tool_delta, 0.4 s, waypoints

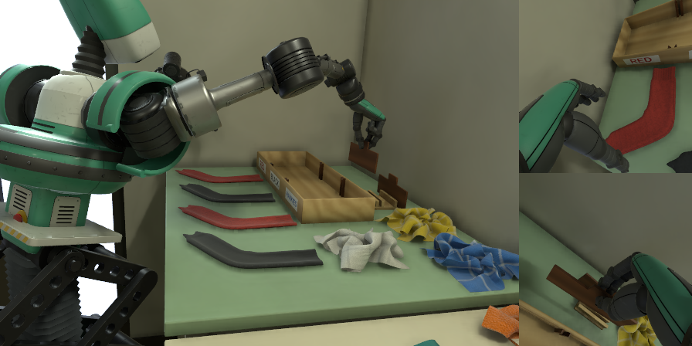R 310 218 1168, -1 100 -1, 96 1 26, 0, tips 16 39 124, 24 53 125, 5 52 125, -10 43 56, -22 42 51. L -174 217 1300, 0 100 0, -60 0 -80, 96, tips 15 12 123, 21 -106 124, 4 -106 125, -13 -107 122, -28 -104 102. Base. Camera 377, 1 26 97, 100 -4 0

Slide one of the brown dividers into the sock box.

R500499501t503527487i497488494m499485491r500499500l500500500 L500500501500500500500 B477464599
